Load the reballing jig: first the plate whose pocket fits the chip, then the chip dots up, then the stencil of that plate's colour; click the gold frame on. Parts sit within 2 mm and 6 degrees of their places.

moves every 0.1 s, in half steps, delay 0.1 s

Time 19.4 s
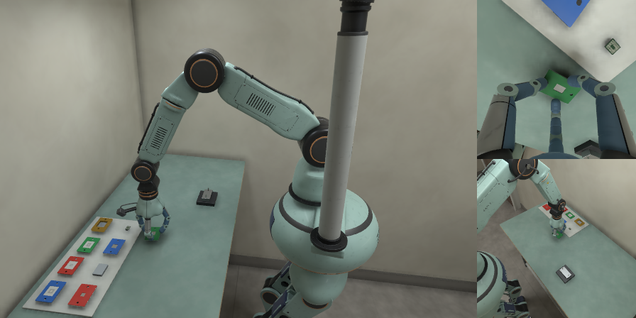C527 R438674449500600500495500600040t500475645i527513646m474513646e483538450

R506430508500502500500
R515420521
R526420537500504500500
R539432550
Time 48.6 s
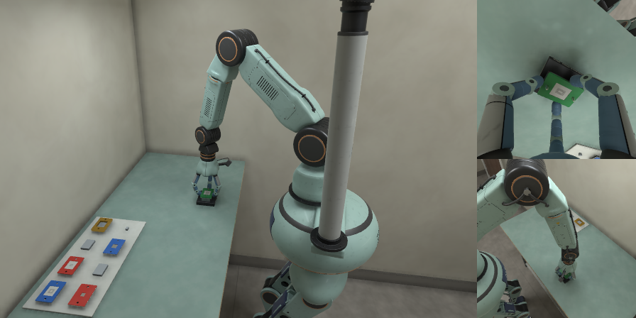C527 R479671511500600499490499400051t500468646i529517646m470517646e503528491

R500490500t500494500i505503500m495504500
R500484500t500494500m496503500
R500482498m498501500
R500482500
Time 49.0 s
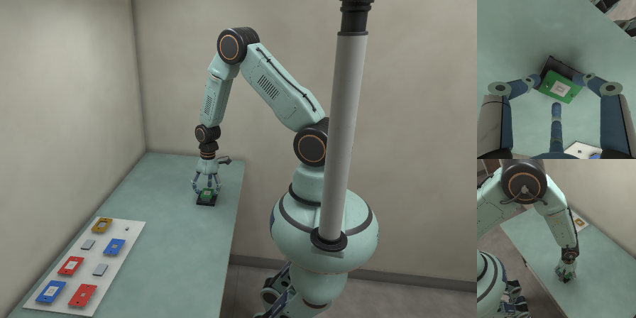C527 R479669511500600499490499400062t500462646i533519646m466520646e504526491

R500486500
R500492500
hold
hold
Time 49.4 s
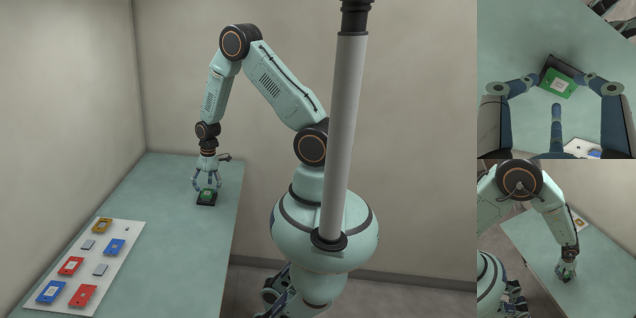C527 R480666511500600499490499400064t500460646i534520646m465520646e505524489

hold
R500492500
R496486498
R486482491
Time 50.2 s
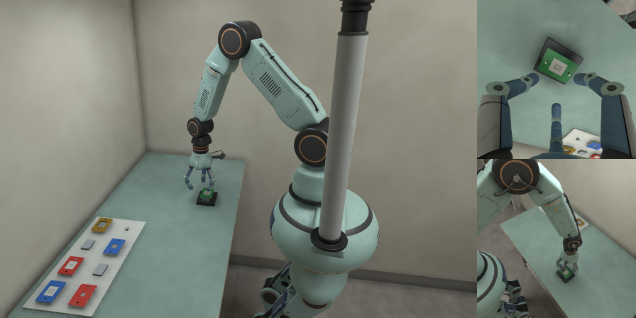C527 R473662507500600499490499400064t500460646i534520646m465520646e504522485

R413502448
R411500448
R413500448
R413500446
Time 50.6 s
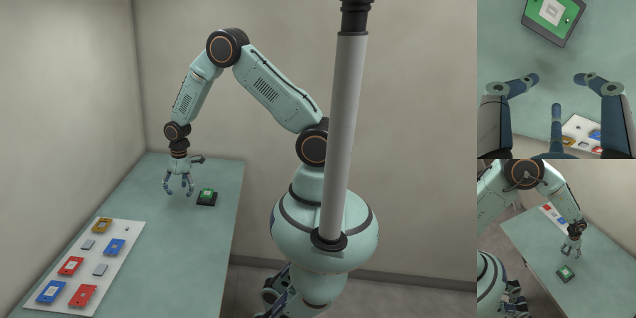C527 R455662497501600499490499400064t500460646i534520646m465520646e496527478

R415502448
R413502448
R413500448
R411500448
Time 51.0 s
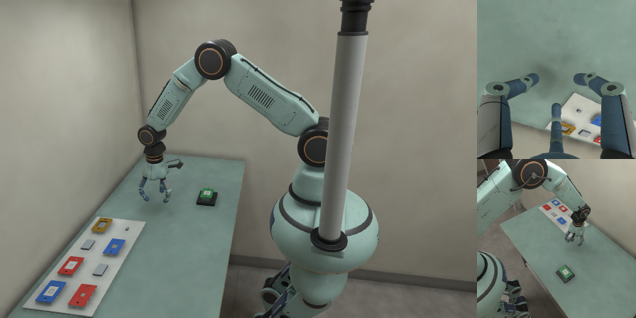C527 R433662484501600499490499400064t500460646i534520646m465520646e488534470

R411504448
R413506448
R415508448500500502500
R415512448
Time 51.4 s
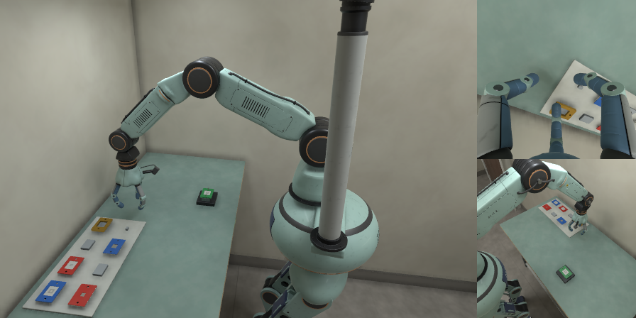C527 R413663473501600499490500400064t500460646i534520646m465520646e481546463

R415516448
R428514458
R444512467
R463508480
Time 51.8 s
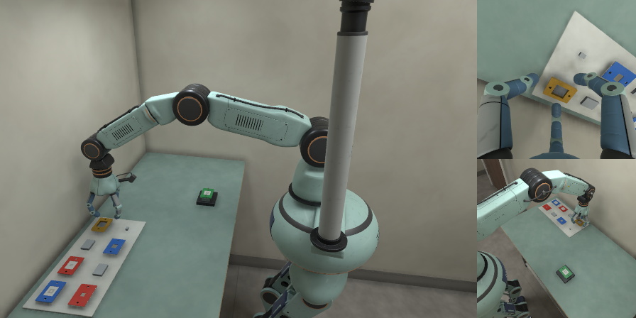C527 R396665463501600500490500401064t500460646i534520646m465520646e474564457

R477504487
R488502495
R494502498
hold
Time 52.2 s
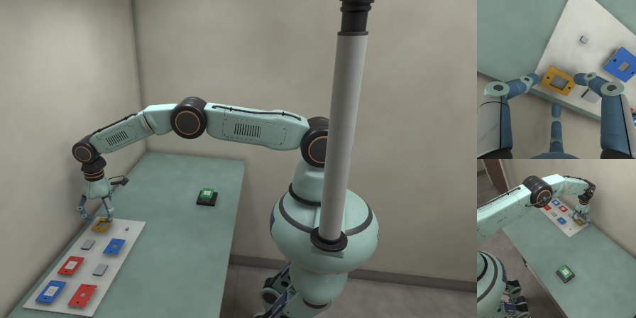C527 R392666460500600500490500401064t500460646i534520646m465520646e472573455

R500500498
hold
R500500500
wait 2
R498514502500498500500
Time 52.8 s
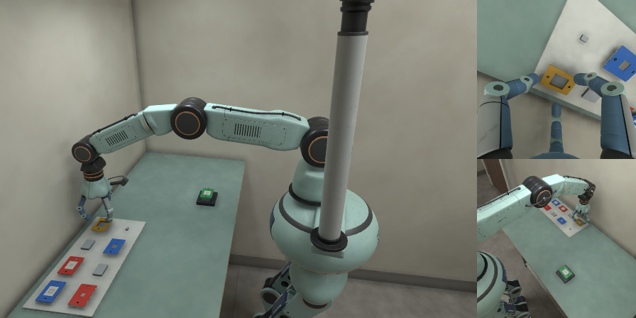C527 R391666460500600500490500401064t500460646i534520646m465520646e472573455

R498526502
R498530502500498500500
R500528502
R500524500500498500500
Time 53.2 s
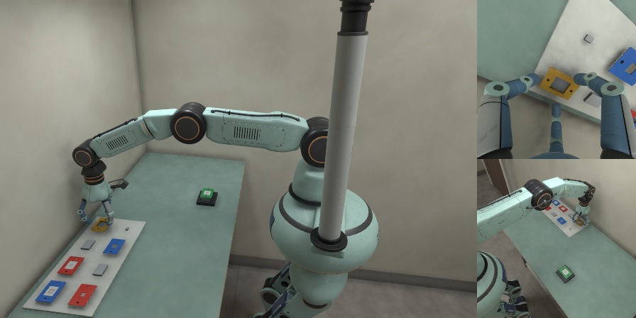C527 R391671461500600500491500400064t500460646i534520646m465520646e472578455

R500516500
R500510500
hold
R500502500
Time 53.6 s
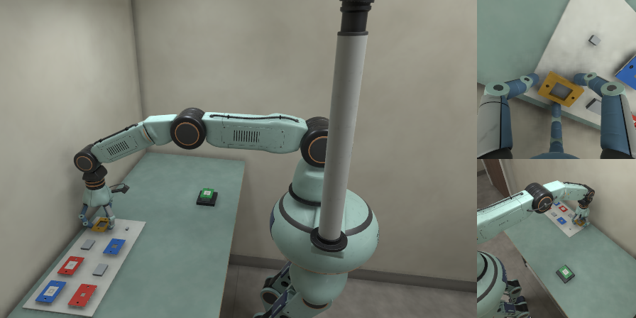C527 R391675461500600500492500400064t500460646i534520646m465520646e472581455

hold
R500500500
hold
Rt500506500i495497500m505497500
Rt500502500i498499500m502499500
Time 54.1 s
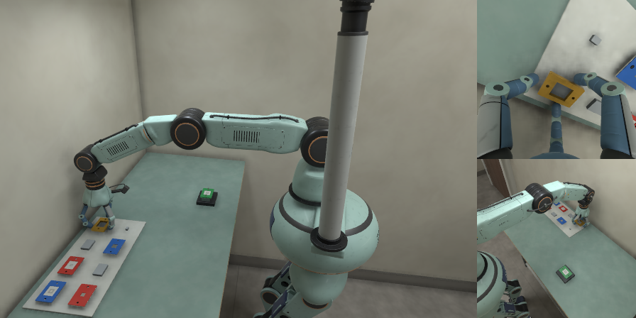C527 R391675461500600500492500400064t500460646i534520646m465520646e472582455

Rt500505499i494496499m507496499
Rt500505500i496498500m504498500
Rt500504500m504498500
Rt500504501i501501501m499501501
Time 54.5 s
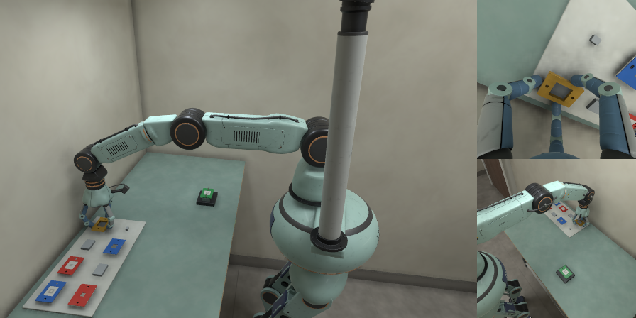C527 R391675461500600500492500400053t500466646i530517646m470517646e472582455

Rt500500501i499500500m501500500
Rt500503499i494497498m506497498
Rt500504498i492496497m508496497
R500496500t500506498i491495498m509495498
R500490500
R500480500
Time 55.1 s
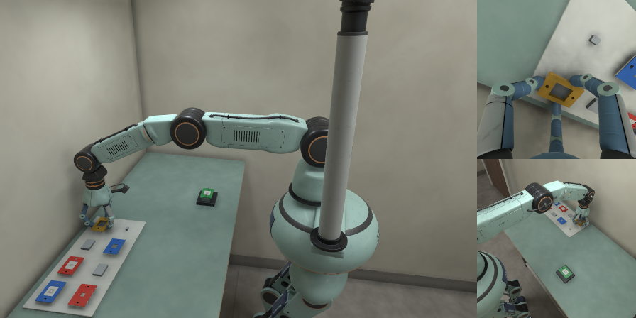C527 R391674461500600500492500400049t500469646i529516646m471516646e472581455

R500470500
R504452502
R510436507i492497498
R531428520
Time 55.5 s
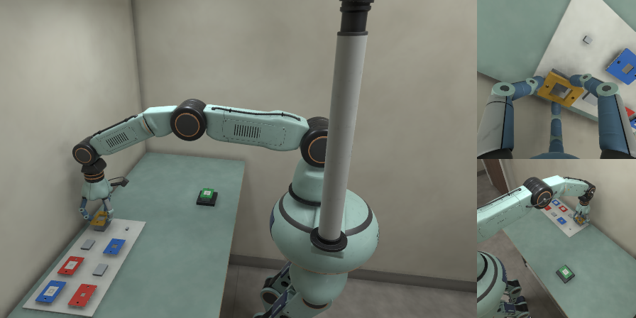C527 R392666461500600500492500400049t500469646i529516647m471516647e472575455

R554436533
R572456542
R585480548
R589494552
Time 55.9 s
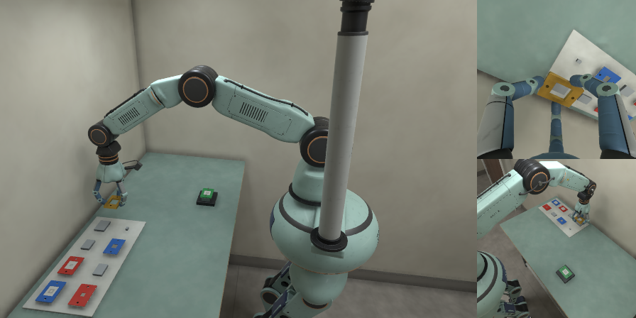C527 R402655467500600500492500400049t500469646i529516647m471516647e478551459

R589498554
R587500552
R591500553502502498500
R589500552
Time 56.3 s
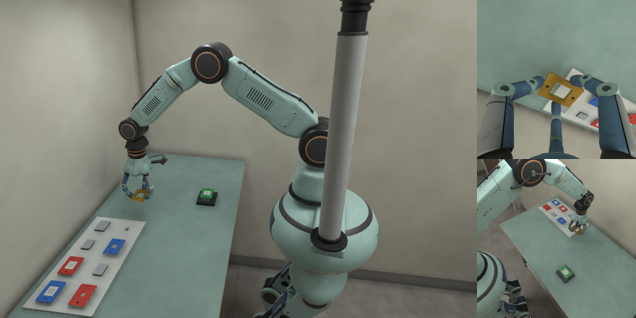C527 R422654478500600499492499400049t500469646i529516647m471516647e486536465

R587500552
R587500552t500504499m509497497
R587500552
R589504552
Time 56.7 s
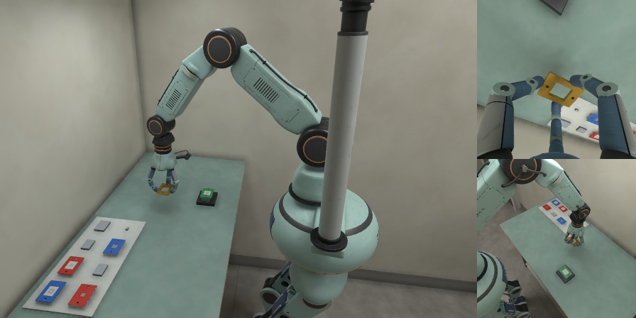C527 R442654490500600500492500400049t500469646i529516647m471516647e495526472

R589508554
R587510552500500500500
R585512550
R574512542
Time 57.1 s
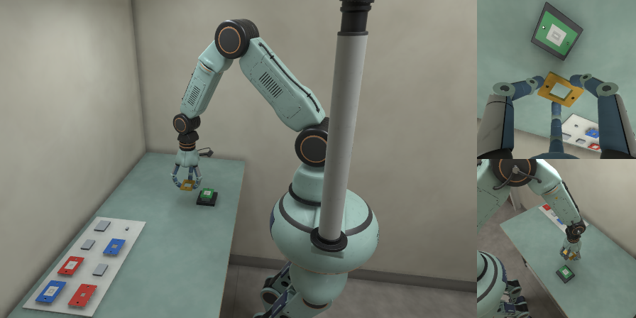C527 R464656502499600500492500400049t500469646i529516647m471516646e502521479

R556512533
R537508522
R523504513
R512502507
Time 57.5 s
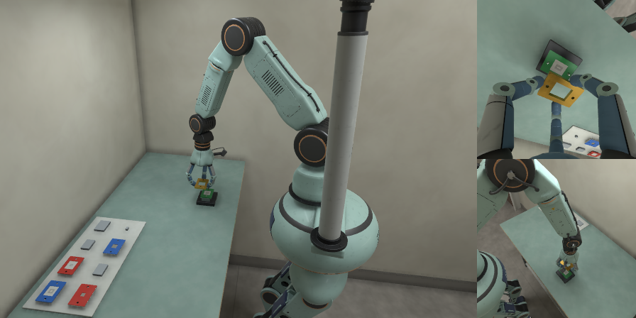C527 R475659508500600500492500400049t500469646i529516647m471516646e507520485

hold
R500500502
R500500500
hold
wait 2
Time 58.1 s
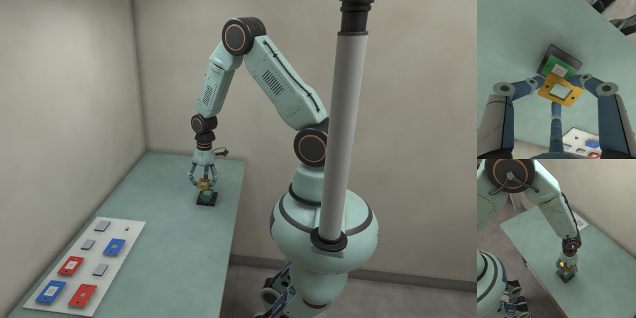C527 R476659509500600500492500400049t500469646i529516647m471516646e507520485

R506506504
R514514507
R514520509498500498500
R512520507496500498500
R508520506
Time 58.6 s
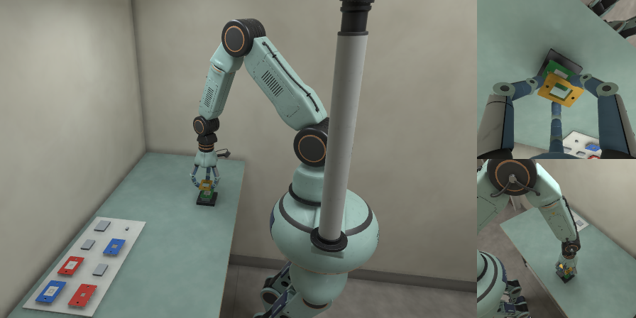C527 R478661510500600500492500400049t500469646i529516647m471516646e507521487

R504520504
R502518502
R500514500
R500510500
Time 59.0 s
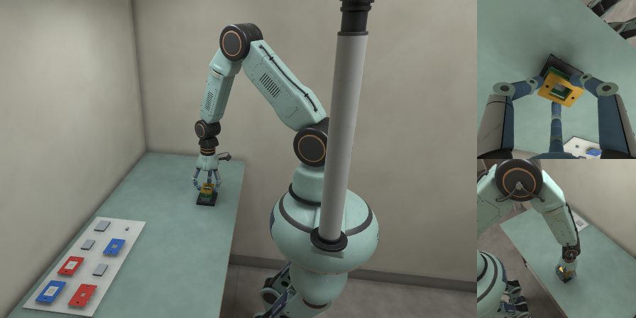C527 R479666511501600498492498400049t500469646i529516647m471516646e505524490

R500510500
R500508500
R500506500
R500506500
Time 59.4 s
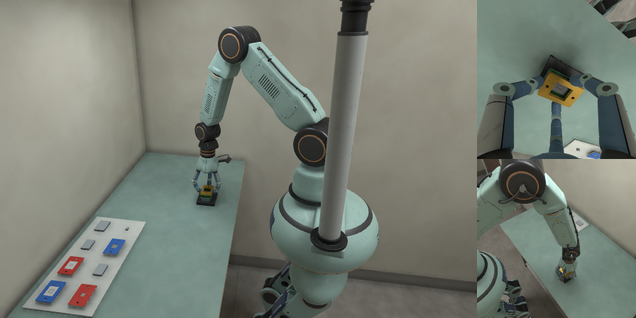C527 R479668511501600498492498400049t500469646i529516647m471516646e504526491

R500508500
R500506500
Rt500503499i491496497
hold
